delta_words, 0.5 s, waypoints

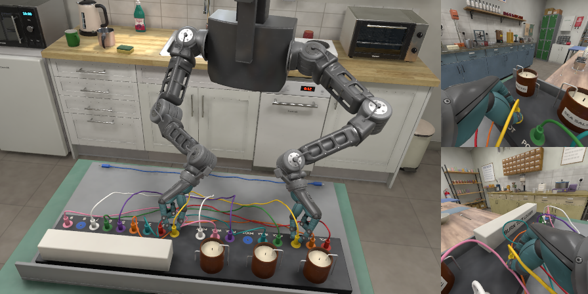R -113 823 722, 10 79 -60, -97 -6 -25, 1, tips 17 36 124, 16 58 125, 6 45 63, -11 43 55. L 255 820 691, -31 82 -49, -81 4 58, 1, tips 17 -36 124, 17 -58 126, 6 -45 62, -10 -43 55. Base. Camera 899, 2 59 81, 100 -3 0

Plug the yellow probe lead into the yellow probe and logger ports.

R left 1 down 12 away 5 tipaway 1 close 1t500525490i505476489m500500500r500500500 L down 15 away 5 tipaway 4 tipleft 1 close 1t500475489i504527487m500500500r500500500 B500500500
